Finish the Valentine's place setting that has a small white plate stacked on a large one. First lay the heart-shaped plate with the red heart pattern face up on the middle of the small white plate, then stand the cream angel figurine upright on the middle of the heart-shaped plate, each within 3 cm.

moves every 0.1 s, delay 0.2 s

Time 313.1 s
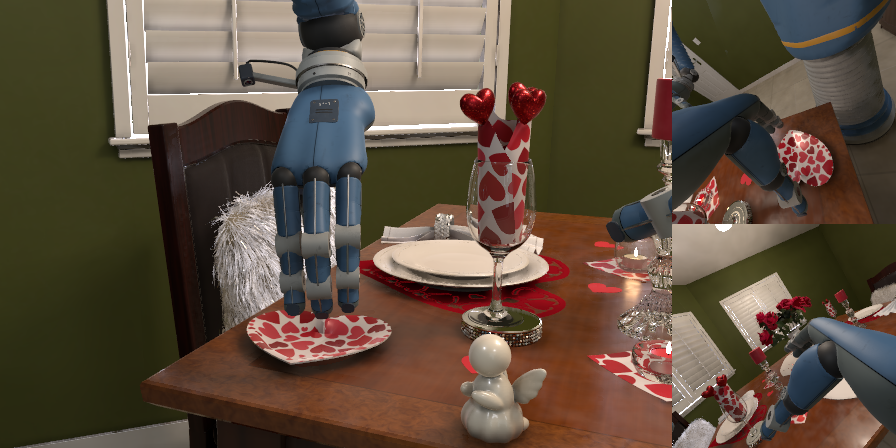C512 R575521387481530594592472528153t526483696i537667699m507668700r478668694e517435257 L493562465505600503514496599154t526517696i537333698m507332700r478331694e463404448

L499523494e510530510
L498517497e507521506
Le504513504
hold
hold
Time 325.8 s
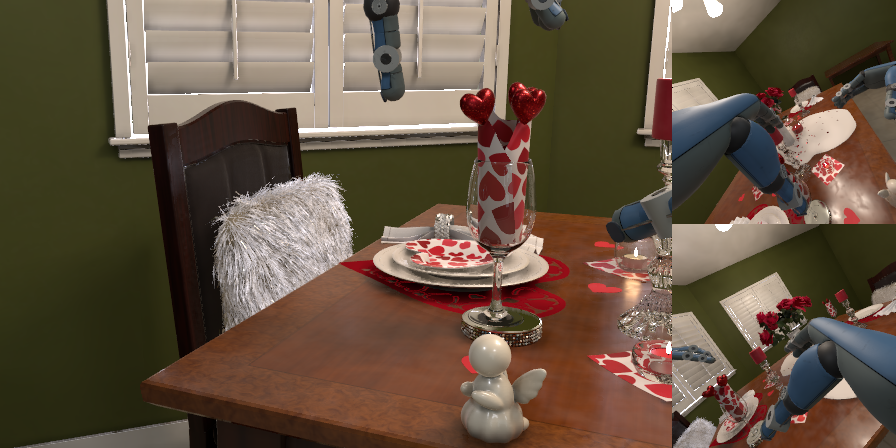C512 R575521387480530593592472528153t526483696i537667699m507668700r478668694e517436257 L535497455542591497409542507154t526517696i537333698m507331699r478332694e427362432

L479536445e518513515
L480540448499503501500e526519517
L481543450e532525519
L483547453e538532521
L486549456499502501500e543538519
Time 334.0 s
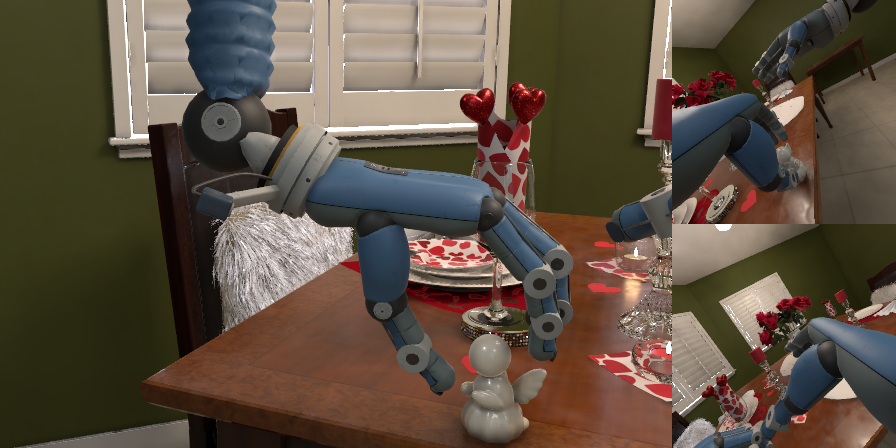C512 R575521387481530593592472528153t526483696i537667699m507668700r478668694e517435257 L534564409541591495410541512068t527472698i537380700m507376700r478374694e467414448

Lt500498500m500503500r500504500
Lt500501500m500501500
Lt500498500i500504500m500503500r500504500
Lt500490500i500512500m500511500r500511500
Lt500488500i501513500m500512500r500512500
Lt500489500i501513500m500512500r500513500
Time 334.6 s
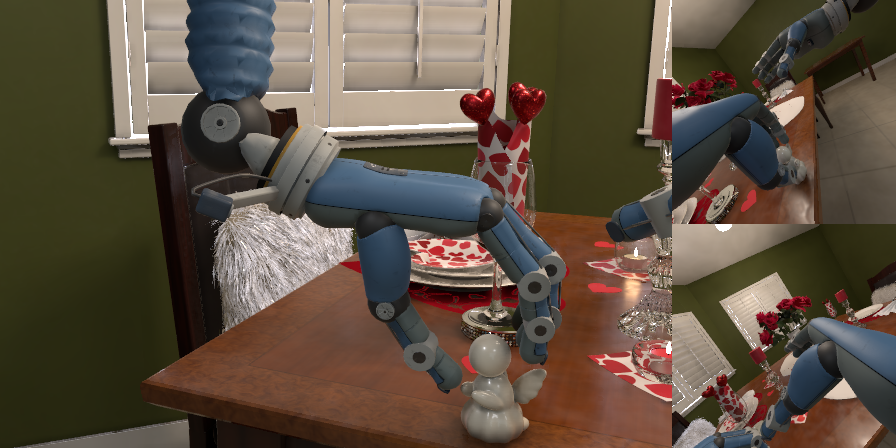C512 R575521387481530593592472528153t526483696i537667699m507668700r478668694e517435257 L534564409541591495410541512054t527466698i536387700m507386699r478385694e467414448

Lt500490500i500506500m500511500r500511500
Lt499501500i500502500m500501500r500506500
Lt500497499i500502499r500503500
Lt500492497i500504498m500500498
Lt501489497i499505498m500502499
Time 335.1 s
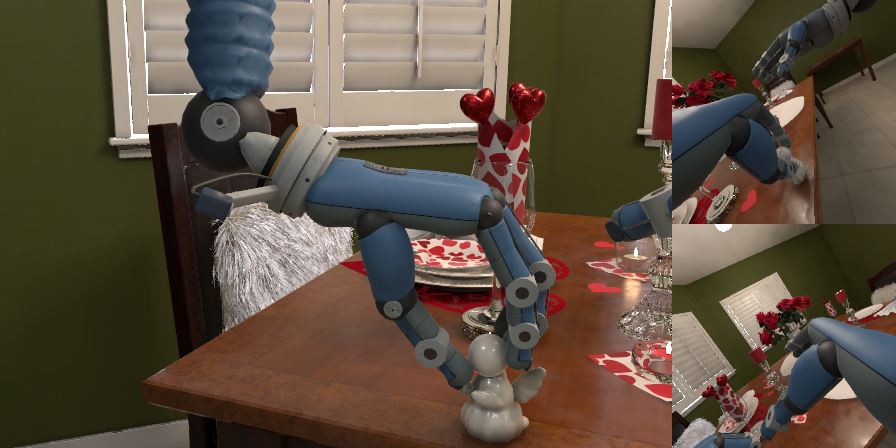C512 R575521387481530593592472528153t526483696i537667699m507668700r478668694e517435257 L534564409541591495410541512030t527456699i537400700m507400701r478404694e467414448

Lt500494498i499504499m500501499
Lt500493498i500505499m500503499r500502500
Lt500494499
hold
hold
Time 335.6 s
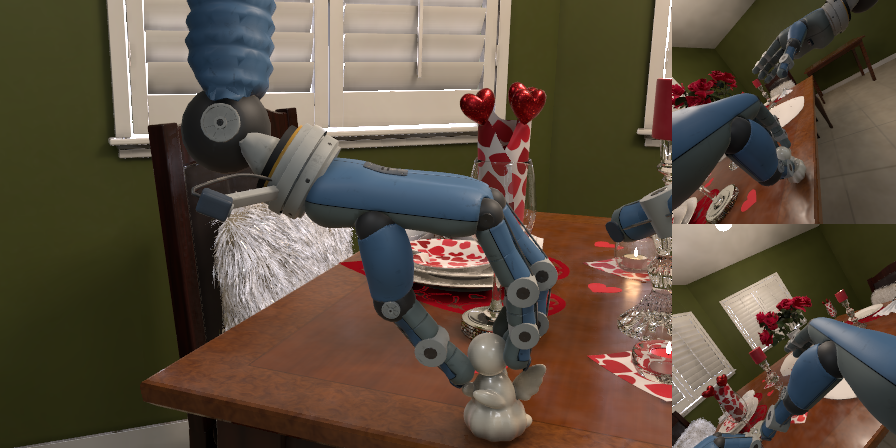C512 R575521387481530593592472528153t526483696i537667699m507668700r478668694e517435257 L534564409541591495410541512028t527454697i537402700m507399699r478405694e467414448

L499492501
L498485502
L496474505
L493466511
L488461522500498500500t500493498
L483460533500497500500t500492498m501504499
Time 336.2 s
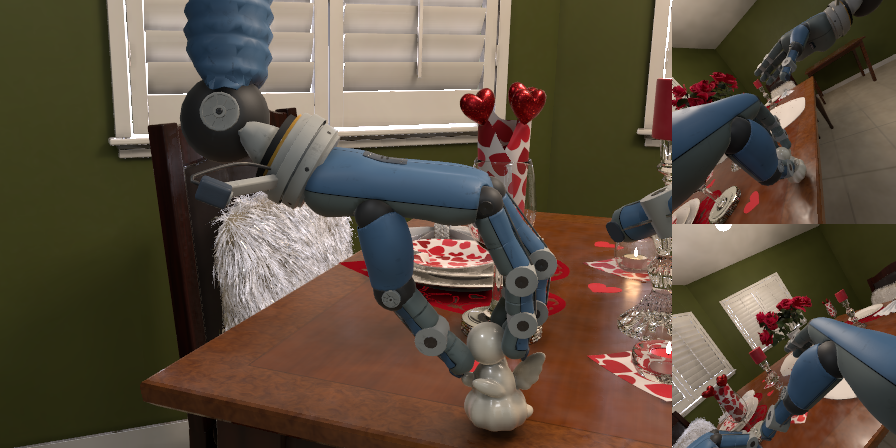C512 R575521387481530594592472528153t526483696i537667699m507668700r478668694e517436257 L534560410541591495410541512027t527454698i537403699m506399699r478406694e466410448

L477464545500495500500t500491498
L474469553500493500500i499502499m501505498
L472477559500492500500t500491498i499503499m500506498r500501500
L471482561500491500500m500507498
L471487563500490501500
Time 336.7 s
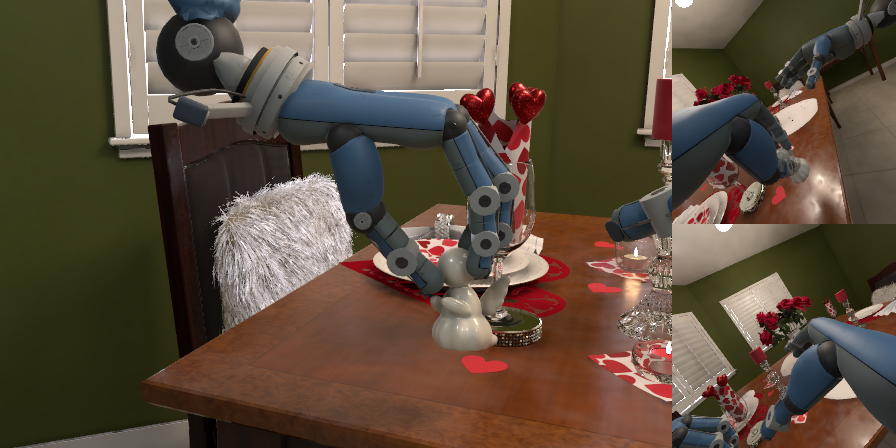C512 R575521387481530594592472528153t526483696i537667699m507668700r478668694e517436257 L527545424541591497409542507025t527452697i537405699m507398700r478406694e456395457

L472489565500489501500
L474491566500489501500
L477492567500488500500
L481492568501488500500
L487492569501488500500
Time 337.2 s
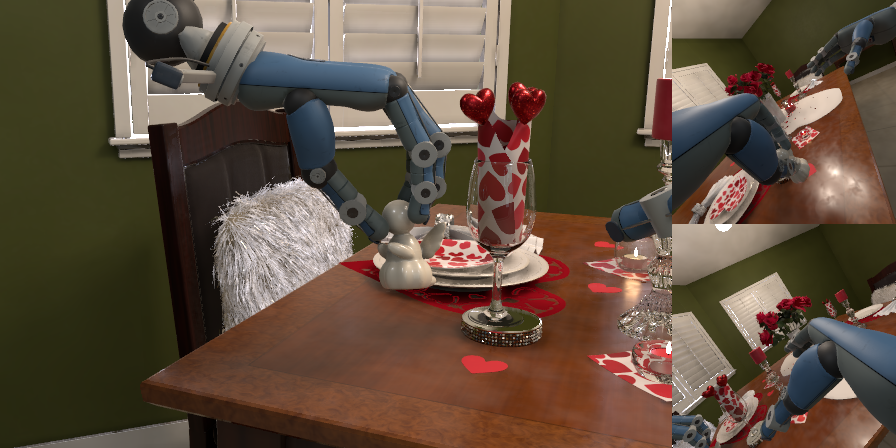C512 R575521387481530594592472528153t526483696i537667699m507668700r478668694e517436257 L516539450542591502409542494024t527452697i537405699m507399700r478407694e445388472

L496492570501488501500
L505493569501488501500
L516494568501487501500
L524496565501488500500
L532497561501488500500
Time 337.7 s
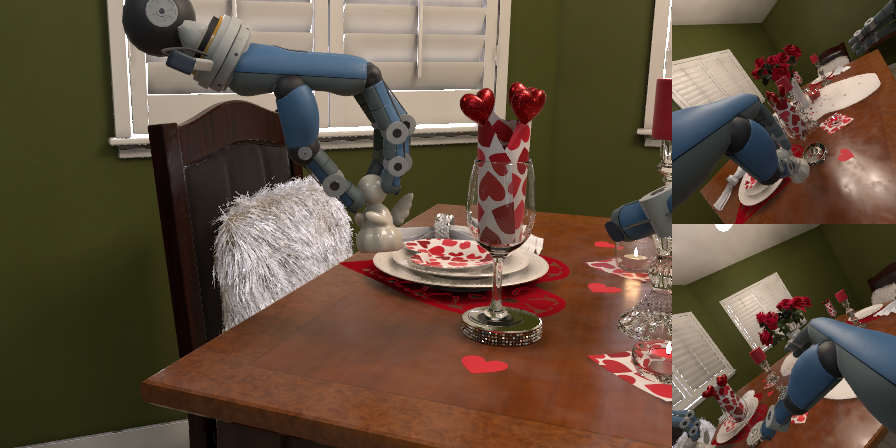C512 R575521387481530594592472528153t526483696i537667699m507668700r478668694e517436257 L512536479541591508411542480024t527452697i537405699m507399700r478407694e435385485

L536498559501488500500t499491498i500502500
L539500557501489499500
L541502555502490499500
L543506553502490498500
L543510551502491498500
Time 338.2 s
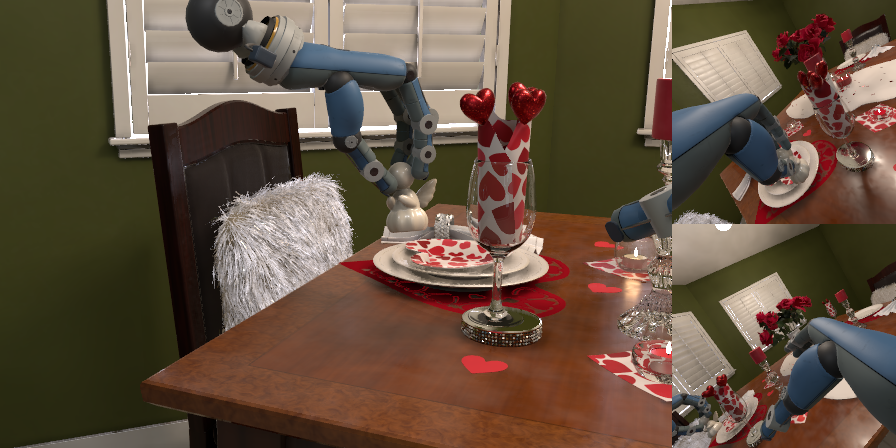C512 R575521387481530593592472528153t526483696i537667699m507668700r478668694e517436257 L523536503537592513415540466024t527452697i537405699m507399700r478407694e434387488

L541517547502492498500
L537523543
L529528533502497498500
L520531524
L511528513
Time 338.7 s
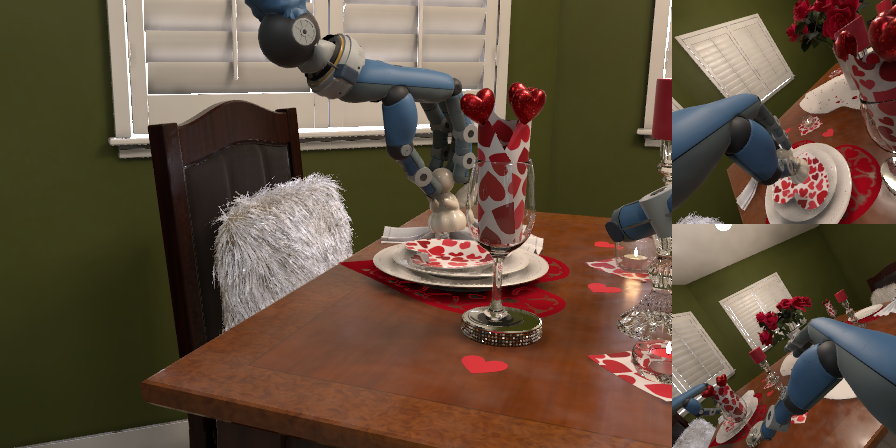C512 R575521387481530593592472528153t526483696i537667699m507668700r478668694e517435257 L543543527535592518419539456024t527452697i537405699m507399700r478407694e442398490

L505523506
L502514501
Lt498492498m501507497
hold
hold
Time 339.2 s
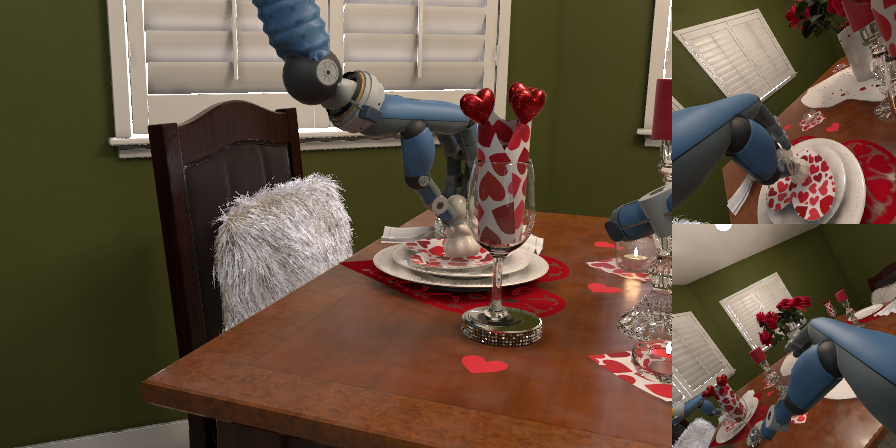C512 R575521387481530593592472528153t526483696i537667699m507668700r478668694e517435257 L549554534536591520420541455024t527452697i537405699m507399700r478407694e447411493

hold
hold
L499501500
L499503500
L499505500
L499505500
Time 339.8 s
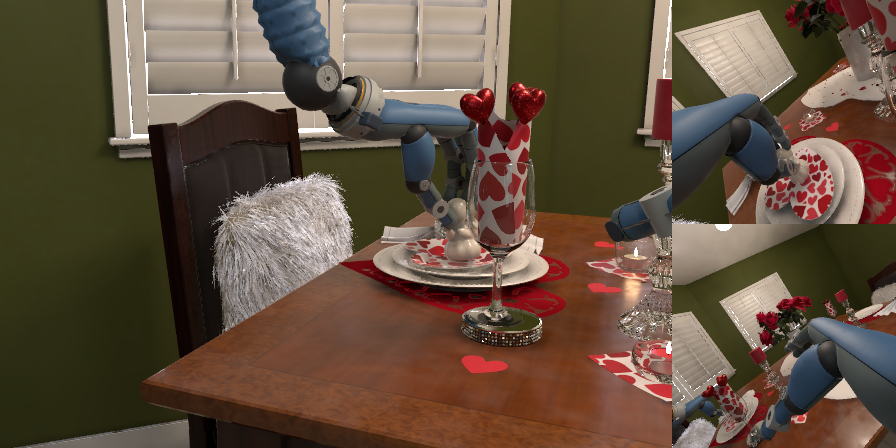C512 R575521387481530593592472528153t526483696i537667699m507668700r478668694e517435257 L549555534536591520421542455024t527452697i537405699m507399700r478407694e448412493

L499498500
L498498500
hold
hold
hold
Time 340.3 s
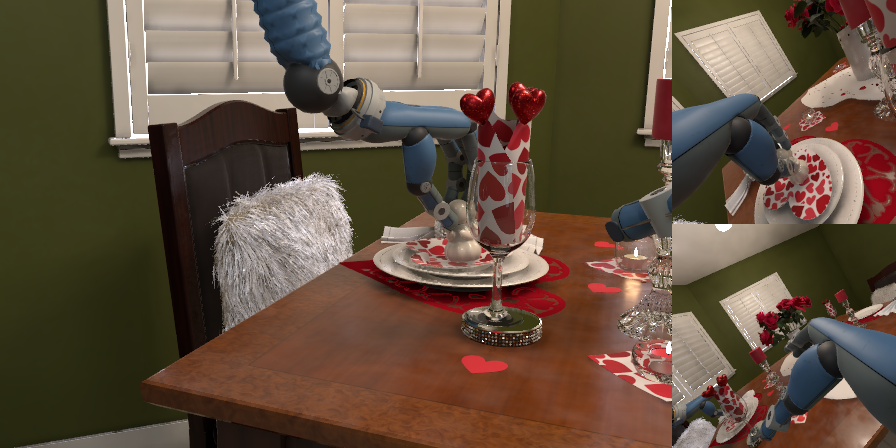C512 R575521387481530593592472528153t526483696i537667699m507668700r478668694e517436257 L549555534536591520421542456024t526452697i537405699m507399700r478407694e448413493

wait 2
L498500501
L498502501
L498504500
L498505500i500501500m500508497
L498498500
hold
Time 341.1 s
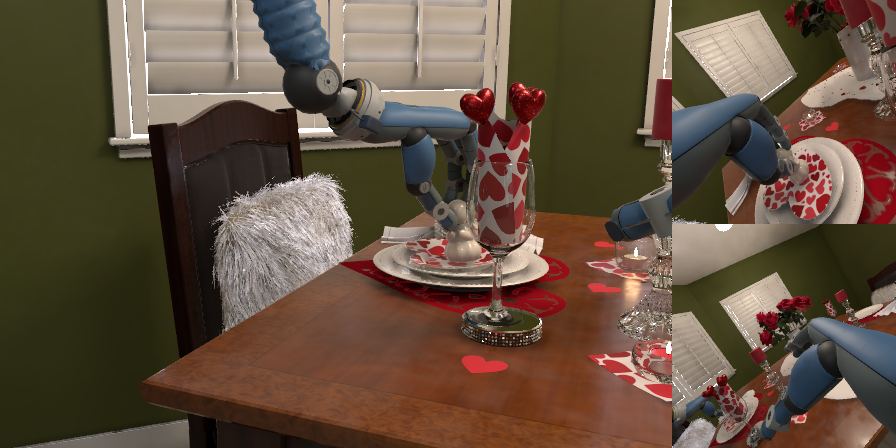C512 R575521387481530593592472528153t526483696i537667699m507668700r478668694e517436257 L549556534537591520421542456024t526452697i537405699m507399700r478407694e448413493

hold
hold
hold
hold
L503499499502501504500
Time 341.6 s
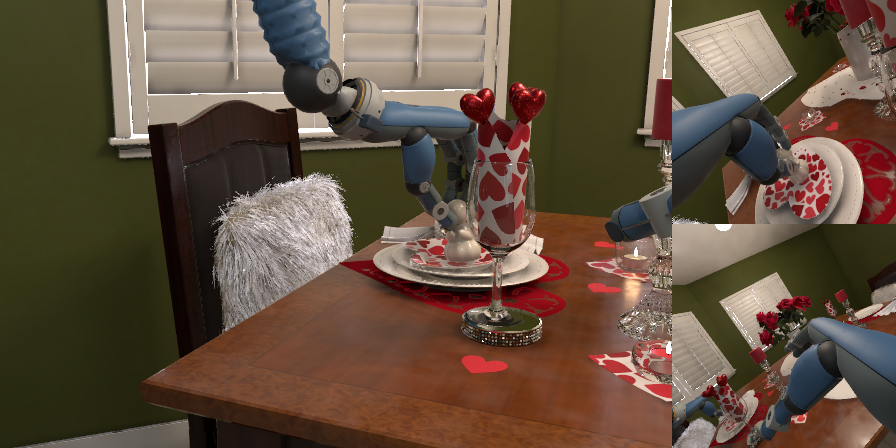C512 R575521387481530593592472528153t526483696i537667699m507668700r478668694e517436257 L549556534536591520421542455024t526452697i537405699m506399700r478407694e448413493

L507500497504503508500
L509501495505504511500
L508501495505504510500
L505501497
L501500499502501503500
hold
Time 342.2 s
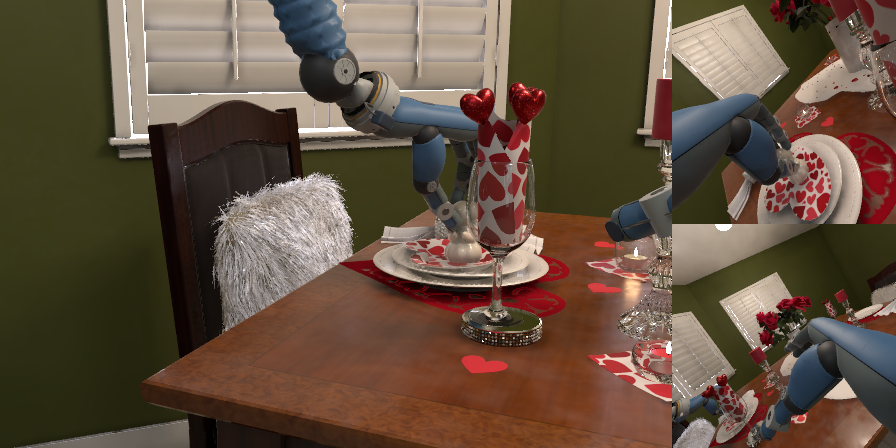C512 R575521387481530593592472528153t526483696i537667699m507668700r478668694e517435257 L551556533527593523415535460024t526452697i537405699m506399700r478407694e452411486

hold
hold
hold
Lt499496500i500501500m501504499
Lt500501500i500501500m500501500
L498499500t500501500i500498500m500498500r500498500
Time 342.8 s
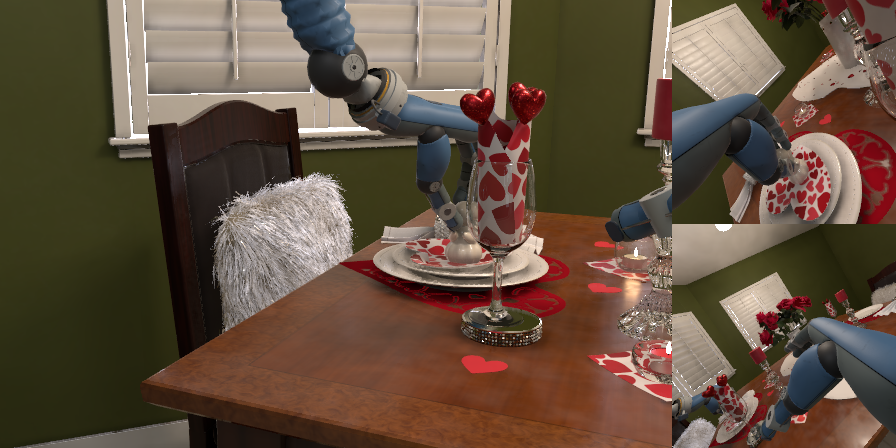C512 R575521387481530593592472528153t526483696i537667699m507668700r478668694e517436257 L552556532525594524414533462024t526452697i537405699m506399700r478407694e454411483

L498497500t500502500i500496500m500497500r500497500
L497492499t500503500i500495500m500496500r500495500
L495483497t500508500i500488500m500492500r500488500
L492473494t500516500i500480500m500485500r500478500
L488464490t500522500i500477500m500482500r500473500
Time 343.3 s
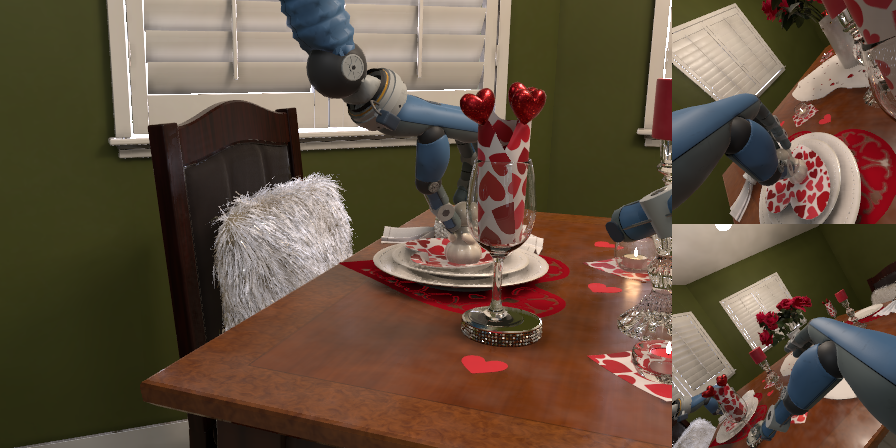C512 R575521387481530593592472528153t526483696i537667699m507668700r478668694e517436257 L552556532525594524414533462029t526455698i537403700m506396700r478405694e453410483

L484457486t500522500i500476500m501481500
L480452482t500513500m501486500r500483500
L478450480
L478451479
L479457481
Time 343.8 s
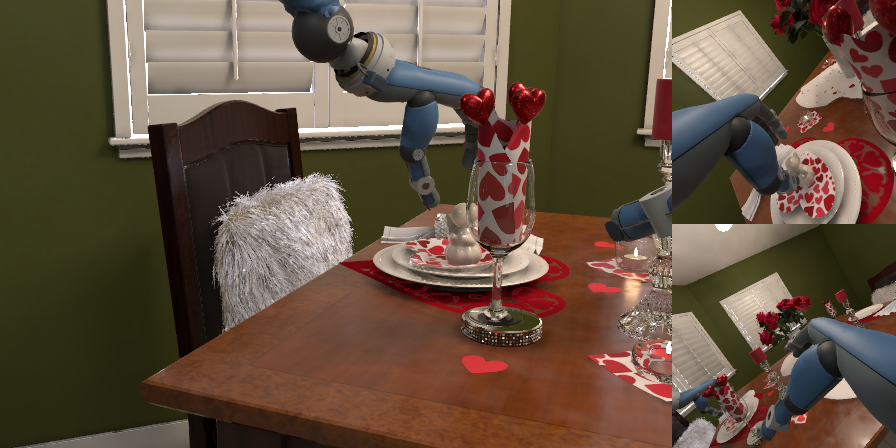C512 R575521387481530594592472528153t526483696i537667699m507668700r478668694e517436257 L547541528526593525414534462086t526482698i537370700m507371700r478372694e448397479

L482464483
L485472487
L488478490
L492486494
hold
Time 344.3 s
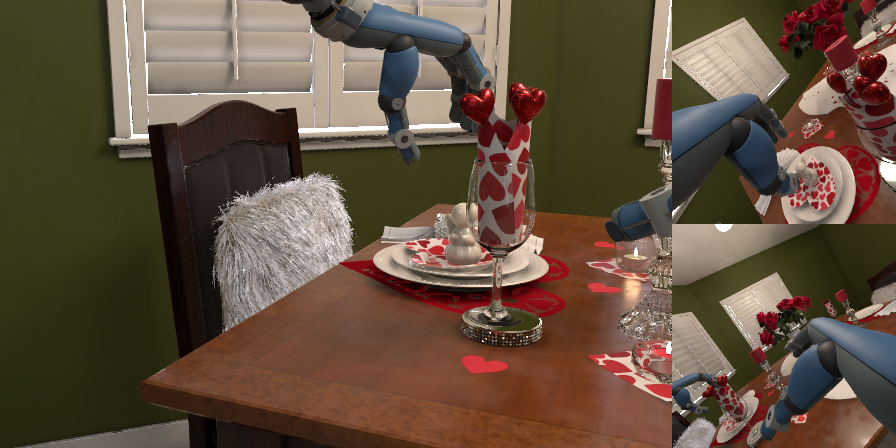C512 R575521387481530594592472528153t526483696i537667699m507668700r478668694e517436257 L539524520526593525414534462090t526483698i537368700m507368700r478366694e439380470

hold
hold
hold
hold
hold
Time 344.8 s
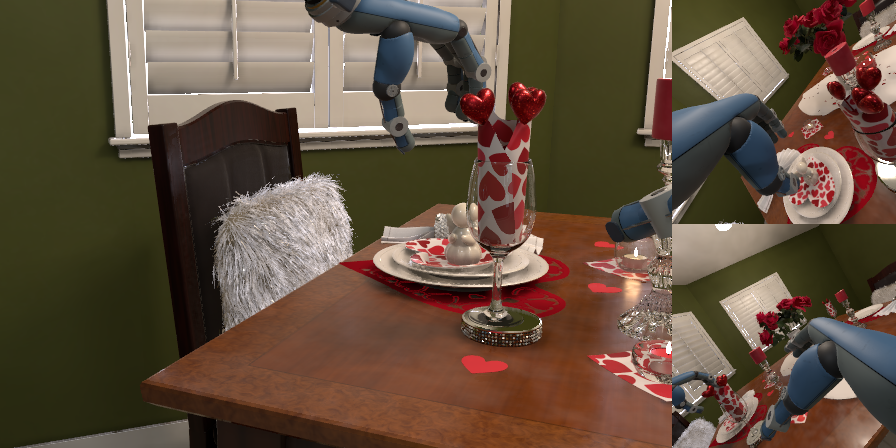C512 R575521387481530593592472528153t526483696i537667699m507668700r478668694e517436257 L537521518525594524414533462090t526483698i537368700m507368700r478366694e436377468

hold
hold
hold
hold
hold
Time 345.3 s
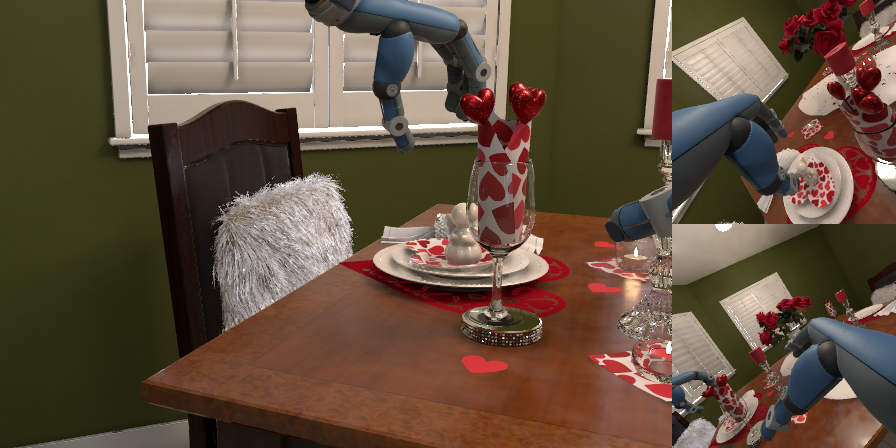C512 R575521387481530593592472528153t526483696i537667699m507668700r478668694e517436257 L537521518525594524414533462090t526483698i537368700m507368700r478366694e436377468

hold
hold
hold
hold
hold
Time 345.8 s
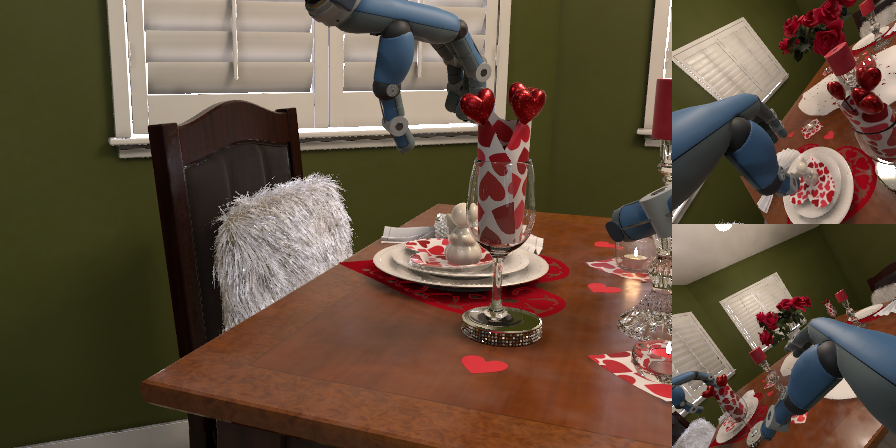C512 R575521387481530593592472528153t526483696i537667699m507668700r478668694e517436257 L537521518525594524414533462090t526483698i537368700m507368700r478366694e436377468

done
